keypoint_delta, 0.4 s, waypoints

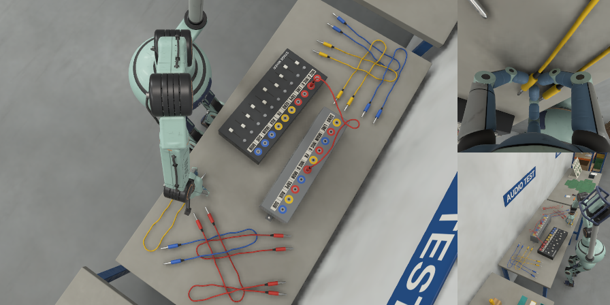R -125 1292 148, 12 98 17, -83 1 56, 16, tips 0 -18 132, 13 8 131, -12 8 132. Base. Camera 2143, 0 98 21, 100 0 0

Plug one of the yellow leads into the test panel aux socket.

R500503500488500509513500492t500515491i486489490m513490489 B500500500
